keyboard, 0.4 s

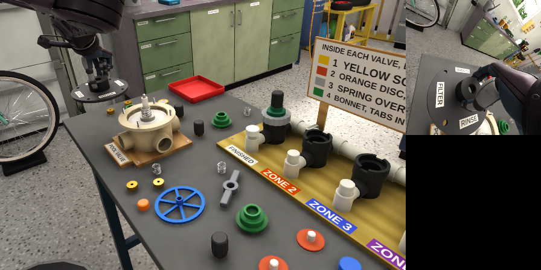R -296 299 773, 0 100 -1, 4 1 100, 47, tips 13 10 104, 20 70 105, 5 69 105, -8 35 47, -18 35 43. Base. Camera 471, -2 53 85, 100 5 0

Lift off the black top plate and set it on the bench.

> a52 f67 w21 x15
